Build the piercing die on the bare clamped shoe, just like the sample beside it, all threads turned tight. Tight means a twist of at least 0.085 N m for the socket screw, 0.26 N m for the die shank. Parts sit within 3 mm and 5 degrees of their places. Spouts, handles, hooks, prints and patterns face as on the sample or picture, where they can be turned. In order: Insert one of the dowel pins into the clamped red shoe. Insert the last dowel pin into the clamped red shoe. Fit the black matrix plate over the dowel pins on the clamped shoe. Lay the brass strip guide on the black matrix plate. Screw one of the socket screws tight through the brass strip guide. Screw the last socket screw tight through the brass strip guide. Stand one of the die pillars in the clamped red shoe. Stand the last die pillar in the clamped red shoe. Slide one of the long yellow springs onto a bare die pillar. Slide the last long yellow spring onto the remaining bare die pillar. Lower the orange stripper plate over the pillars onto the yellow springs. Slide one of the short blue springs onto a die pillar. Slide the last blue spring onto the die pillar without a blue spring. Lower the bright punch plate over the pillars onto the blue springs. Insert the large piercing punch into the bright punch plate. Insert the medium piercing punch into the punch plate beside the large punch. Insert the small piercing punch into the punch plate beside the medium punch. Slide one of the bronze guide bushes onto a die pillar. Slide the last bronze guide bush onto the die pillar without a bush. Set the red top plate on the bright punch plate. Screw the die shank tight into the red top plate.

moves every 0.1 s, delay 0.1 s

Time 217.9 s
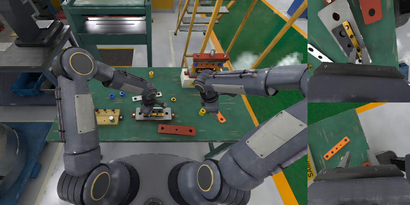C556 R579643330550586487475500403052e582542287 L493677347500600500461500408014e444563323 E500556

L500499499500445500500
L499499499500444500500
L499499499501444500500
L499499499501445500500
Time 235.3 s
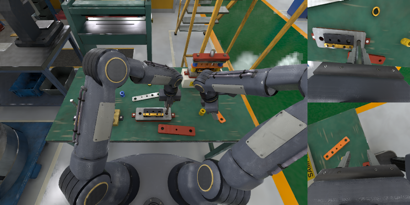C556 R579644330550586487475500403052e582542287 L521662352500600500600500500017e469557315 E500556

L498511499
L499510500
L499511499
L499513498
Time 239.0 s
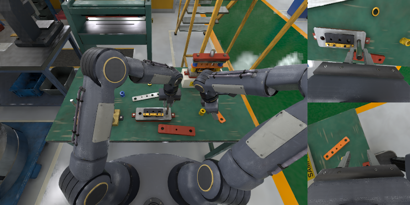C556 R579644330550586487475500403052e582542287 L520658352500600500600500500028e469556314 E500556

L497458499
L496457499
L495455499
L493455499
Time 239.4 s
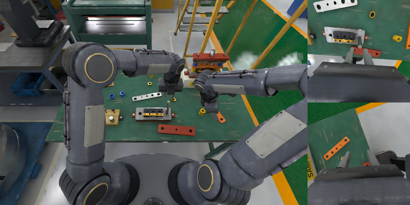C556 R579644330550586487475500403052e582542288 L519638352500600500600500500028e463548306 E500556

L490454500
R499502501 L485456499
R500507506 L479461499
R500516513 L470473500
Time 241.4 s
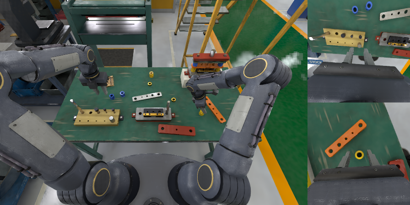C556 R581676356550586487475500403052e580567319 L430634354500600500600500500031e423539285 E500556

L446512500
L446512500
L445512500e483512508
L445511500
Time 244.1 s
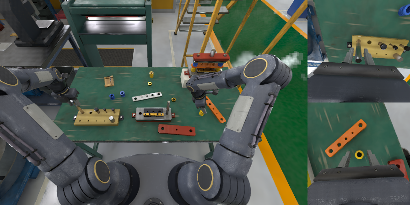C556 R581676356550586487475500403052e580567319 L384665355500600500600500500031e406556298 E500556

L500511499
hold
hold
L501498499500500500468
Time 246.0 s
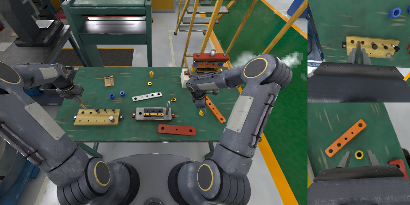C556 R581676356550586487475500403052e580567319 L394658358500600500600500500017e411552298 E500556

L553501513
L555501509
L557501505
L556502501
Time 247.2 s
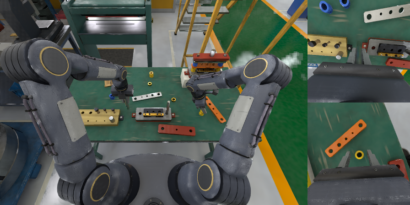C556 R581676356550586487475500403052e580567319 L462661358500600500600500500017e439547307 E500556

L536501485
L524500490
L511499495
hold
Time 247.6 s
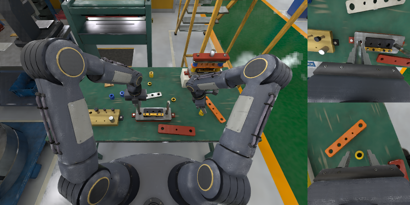C556 R581676356550586487475500403052e580567319 L477662353500600500600500500017e448547307 E500556

hold
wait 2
L499498499
L498498499
hold
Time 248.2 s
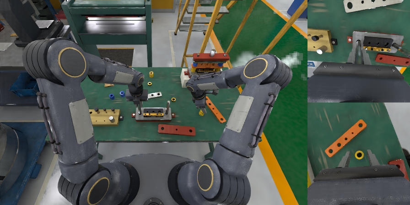C556 R581676356550586487475500403052e580567319 L478662352500600500600500500017e448547307 E500556

hold
hold
L500503499
L500507499
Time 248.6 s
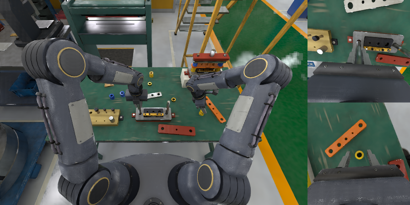C556 R581676356550586487475500403052e580567319 L478662352500600500600500500017e448547307 E500556

L500510499e500507508
L499510499
L499510499
L499511498
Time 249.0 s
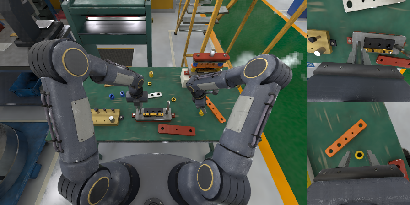C556 R581676356550586487475500403052e580567319 L478666352500600500600500500017e448549309 E500556

L499514498
L499516498
L499515498
L499514498
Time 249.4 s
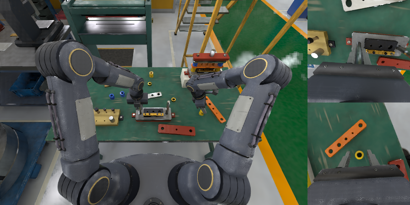C556 R581676356550586487475500403052e580567319 L478671352500600500600500500017e450551312 E500556

L499512498
L499513498
L499514498
L499515498
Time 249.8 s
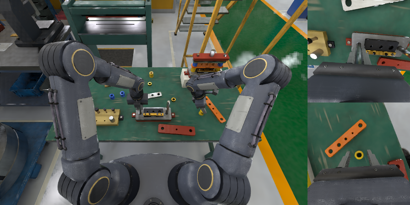C556 R581676357550586487475500403052e580567320 L478671353500600500600500500017e450551313 E500556

L499516498
hold
L499513498
L499509498
L499505498
L499501498
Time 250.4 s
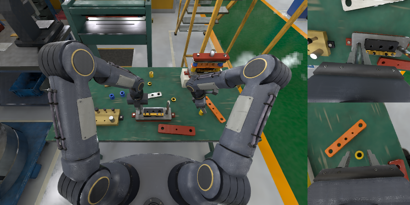C556 R581676356550586487475500403052e580567320 L478671353500600500600500500017e450551312 E500556

hold
hold
L500498499
hold
hold
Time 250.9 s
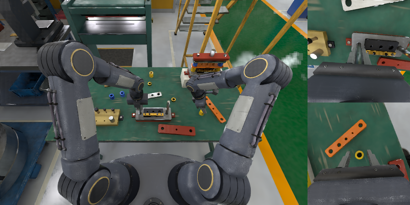C556 R581675356550586487475500403052e580567319 L478671352500600500600500500017e450551312 E500556

hold
L499499499500500500511
hold
hold
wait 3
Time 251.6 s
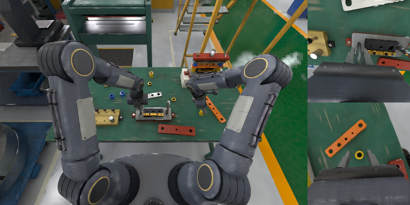C556 R581675356550586487475500403052e580567319 L478671352500600500600500500028e450551312 E500556

hold
R500504499 L500495498
R500510498 L500488498
R500516498 L500476499
R500519499 L500467500
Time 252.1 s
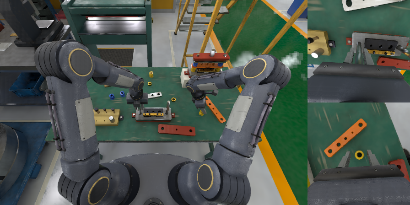C556 R581677356549586487475500403052e580568320 L478669352500600500600500500028e449550311 E500556

R499518499 L499461501501500500500
R499515499500500500460 L499459502
R499509499500500500460 L498457505503500500500
R500503499500500500460 L497458509504500500500
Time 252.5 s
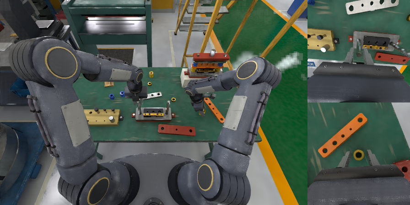C556 R581685356550586487475500403052e579573324 L478652353500600501600500500028e444542300 E500556

R500500499 L495463516507500500500
L494469525510500500523
R499499500500500500461 L490484531514500500500
L487497534517500500500
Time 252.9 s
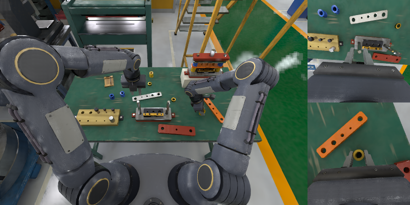C556 R581686356550586487475500403031e579574324 L476638360500599510600500500028e442539295 E500556

L481505530519500500500
L476506522519500500500
R500499498 L472506514519500500500
L470505508519500500500
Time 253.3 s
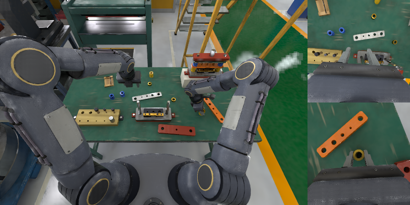C556 R581686356549586486474499403031e579574324 L469639372500594535600500500051e441539293 E500556

L471504502517500500500
L475502499514500500500e511495489
L477503498512500500500e525496493
L479504496511500500500e543498496
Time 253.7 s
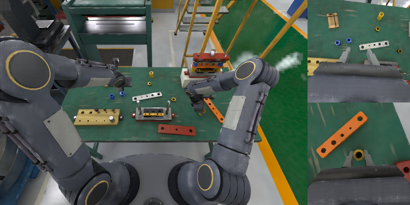C556 R581686356550586487474500403031e579573324 L456641374500582558600500500051e446535288 E500556

L481503495509500500500e556502499
L485500496507500501500e549505501
L492498498504499500500
L496498500502499500500
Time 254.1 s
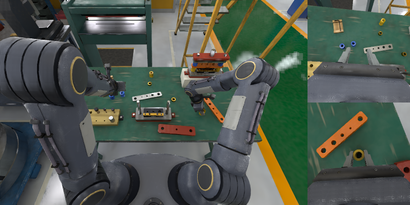C556 R581686356549586487474500403031e579573324 L450642373500575566600500499051e463536287 E500556

hold
hold
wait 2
R499499500
hold
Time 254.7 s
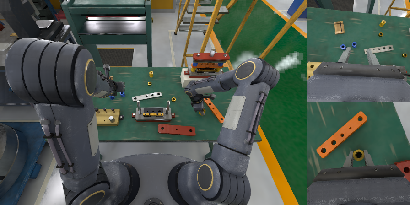C556 R581686356550586487474500403031e579573324 L449642373500574567600500500051e463536287 E500556

hold
hold
R498492498
R496484498
R489474499
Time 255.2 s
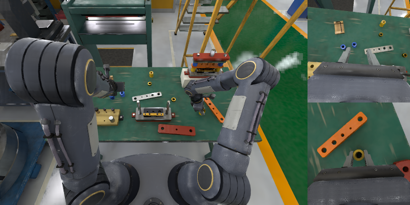C556 R581684356549586487475500403031e579573323 L449642373500574567600500500051e463536287 E500556

R481469498
R472466497
R467467497
R464468497
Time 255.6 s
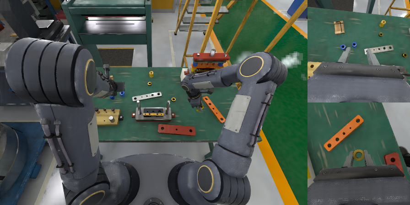C556 R572672355550586487475500403031e576565320 L449642373500574567600500500051e463536287 E500556

R461468497e486489496
R459469496
R457469496
R456470496
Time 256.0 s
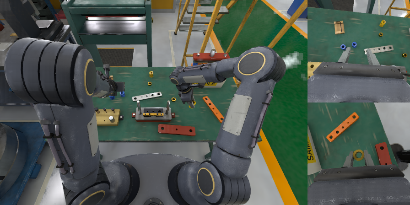C556 R556659354550586487474500403031e570560317 L449642373500574567600500500051e463536287 E500556

R456470496
R456471496
R454472496
R456477496
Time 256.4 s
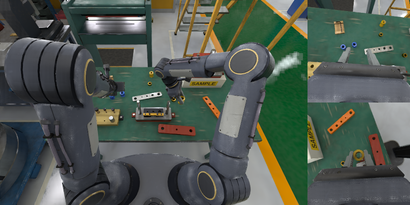C556 R538647353550586487475500403031e561556316 L449642373500574567600500500051e463536287 E500556

R460483496
R471492497
R483501498e491506506
R494503499
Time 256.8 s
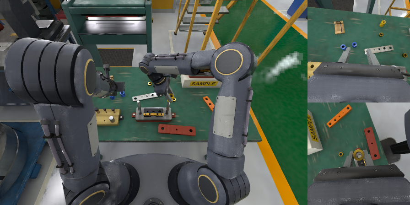C556 R523642352550586487475500403031e551557318 L450642373500574567600500500051e464536287 E500556

hold
hold
hold
R501504499
R501509499
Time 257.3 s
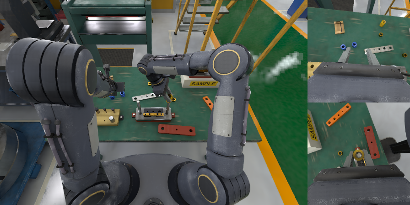C556 R522642352550586487474500403031e551558319 L449642373500574567600500500051e463536287 E500556

R501513499
R500515499
R500522499
R500529499
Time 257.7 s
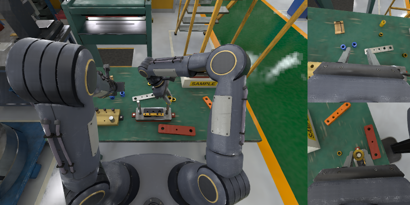C556 R523647352550586487474500403031e550560320 L449642373500574567600500500051e463536287 E500556

R500535499
R500538499
R500540499
R500540499e495524514
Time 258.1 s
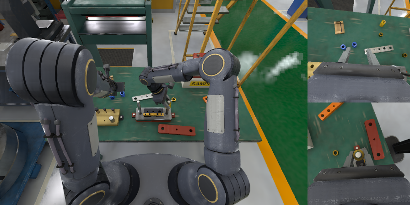C556 R523663352550586486474500403031e547568326 L449642373500574567600500500051e463536287 E500556

R500534499e496522512
R500527499e496517509
R500518499e496511506
R500512499e498508504
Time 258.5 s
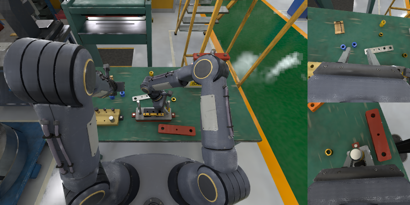C556 R523675352550586486474500403031e545574330 L449642373500574567600500500051e463536287 E500556

R500505499501500500500
hold
R500502499
hold
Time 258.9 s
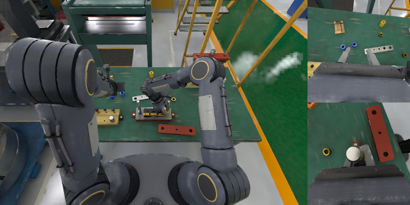C556 R523678352550586487475500403031e544576331 L449642373500574567600500500051e463536288 E500556

R500499499
hold
hold
hold
R500499499500500500512
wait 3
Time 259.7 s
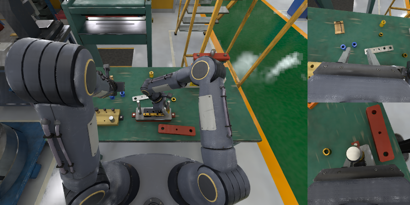C556 R522678352550586487474500403031e544576330 L449642373500574567600500500051e463536287 E500556

hold
hold
hold
R501494499 L504502504
R501486499 L508505511
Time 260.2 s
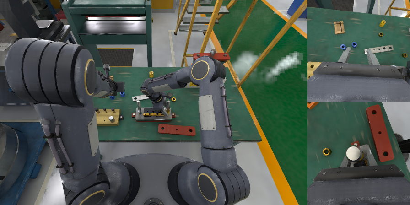C556 R522678352550586487474500403043e545576330 L450642373500574567600500500051e464537288 E500556

R502475499 L516510523
R503465498500501501500 L522515534
R509459497501503502500 L528519541
R517460494501505503500 L529520543
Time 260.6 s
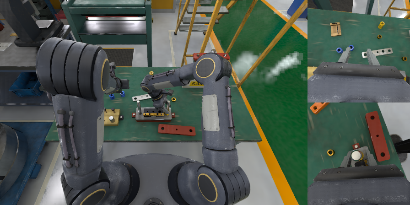C556 R523667352549586487474500404043e549567325 L457647385500574567600500500051e469544299 E500556

R529471490501509505500 L530519543
R540484487502513507500 L529519544
R548499487503516508500e547485480 L529519544
R552510488504517508517e547491480 L529520545
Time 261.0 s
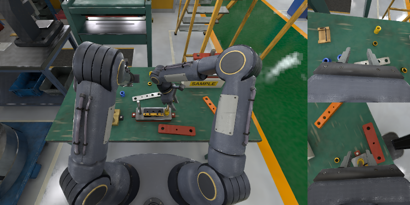C556 R536657348539590483460500408043e565557316 L469656403500575567600500500051e469555313 E500556

R552516492505517508500 L529520544
R552518497505517508500 L529520545
R550517503506517508500 L529518544
R550517508506517507500 L528518544e492552531
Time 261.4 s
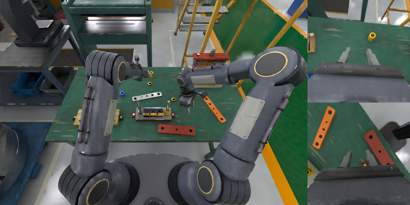C556 R555663346526595482442500419051e578556310 L479663419500575567600500500051e466567323 E500556

R549517512507517507500 L528518543
R549517516508517507500 L526518542
R549517520508517506500 L521515533
R549516523508517505500 L514509523
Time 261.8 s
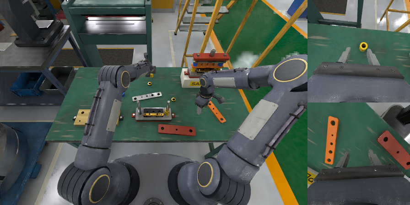C556 R578671352510599487421500438060e592560305 L492673439500575566600500501051e466596336 E500556

R546515523508516505500 L506503511
R544514524508516504500e523523499
R535512520507513503500
R524508515505509502500
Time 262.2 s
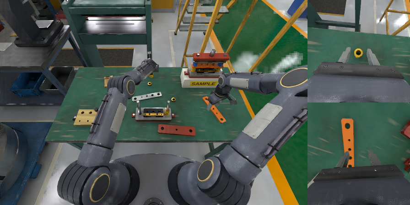C556 R595677360502600495410499455060e599566304 L495675443500575567600500500051e467602336 E500556

R511503508503504501500
L499499499
hold
hold
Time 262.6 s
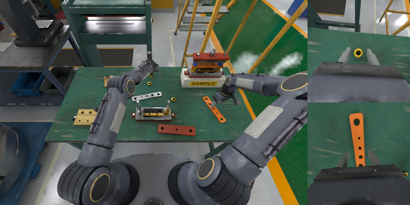C556 R602679365499600500407499463060e602570304 L495674444500574567600500500051e467602336 E500556

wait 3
R498499499 L499499498
hold
L499498498
hold
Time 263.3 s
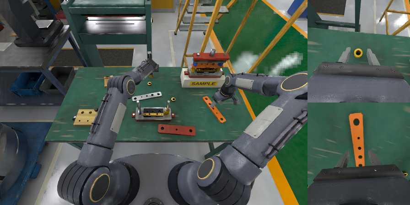C556 R602679365500600500407499463060e602570305 L495674443500574567600500500051e467602336 E500556

hold
L499505501
L499511504
L499518503
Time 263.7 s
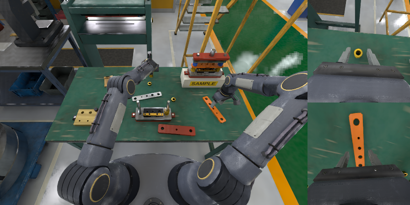C556 R602679365500600500407500463060e602570305 L495675444500574567600500500051e467603336 E500556

L499519501
L499518499
L499514499
L499508499
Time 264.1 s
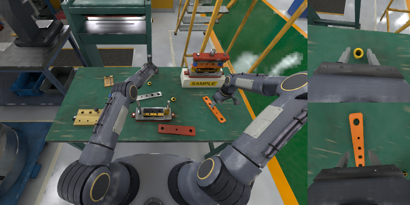C556 R602679365500600500407500463060e602570304 L495683445500574567600500500051e468613337 E500556

hold
hold
L499498498500500500460
L499498498500500500460
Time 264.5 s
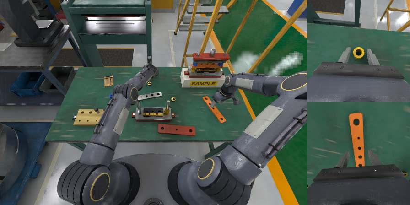C556 R602679365500600500407499463060e602570305 L495685445500574567600500500051e469614337 E500556

L499499498500500500460
hold
hold
L499498498500500500463
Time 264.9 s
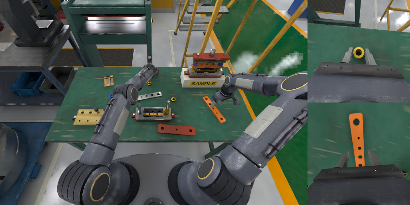C556 R602679365500600500407499463060e602570305 L495685445500574567600500500031e469615337 E500556

hold
hold
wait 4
L498491497
L498483494
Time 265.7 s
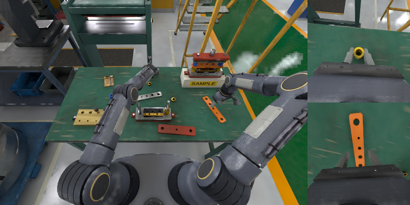C556 R602679365500600500407499463060e602570304 L495685445500575567600500500030e469615337 E500556

L498474485
L495471474
L493469465
L491472458
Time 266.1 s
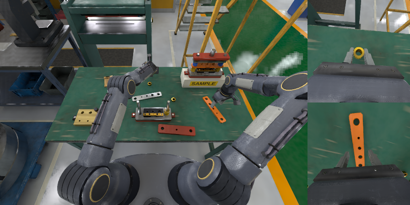C556 R602679365499600500407499463060e602570304 L493674438500574567600500500030e467590334 E500556

L491475455
L490476454
L490477452
L490477450
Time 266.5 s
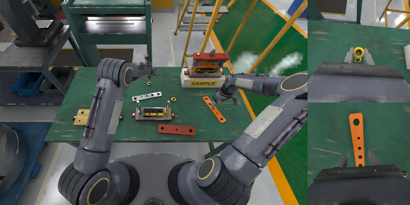C556 R602679365499600500407499463060e602570305 L490664420500574567600500500030e471567322 E500556

L490477448
L490478448
L490478447
L490478447
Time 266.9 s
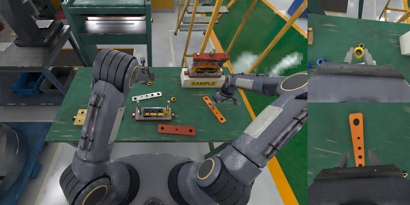C556 R602679365499600500407499463060e602570305 L486656403500574567600500500030e478555309 E500556

L490478448
L490478447
L490479447
L490480448e502481452
